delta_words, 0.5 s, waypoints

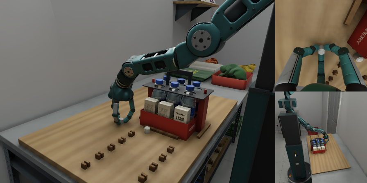R -56 392 785, 0 100 0, 64 0 -76, 19, tips 0 -16 153, 16 9 153, -17 10 153. Base. Camera 434, 1 32 95, 100 -3 0

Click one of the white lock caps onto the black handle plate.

R up 2 close 19t500525485i468482477m529483479 B500500500
